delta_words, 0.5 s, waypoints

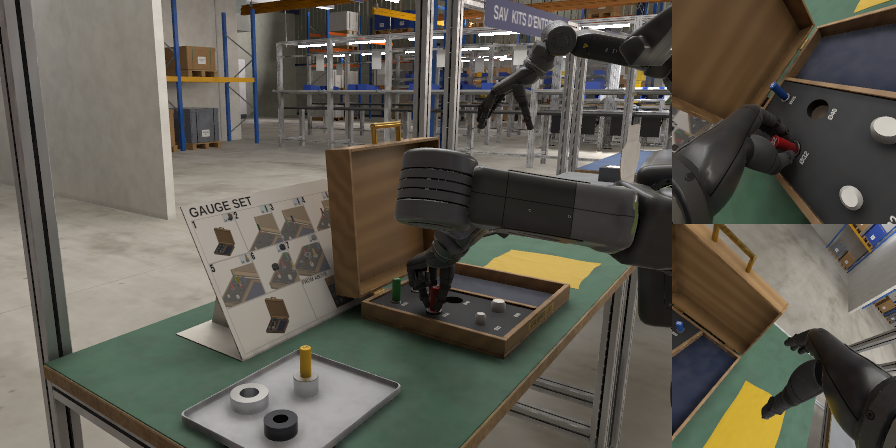R 409 84 1399, 0 100 0, -85 0 53, 96, tips 15 -12 123, 21 106 124, 4 106 125, -13 107 122, -28 104 102. L 196 418 1085, -1 100 4, 37 5 -93, 9, tips 14 -33 124, 24 -58 125, 5 -56 125, -10 -43 56, -22 -42 51. Base. Camera 473, 0 23 97, 100 0 0

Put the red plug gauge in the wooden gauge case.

R right 0 L up 11 open 2t500501500i500499500m500498500r500500500l500500500
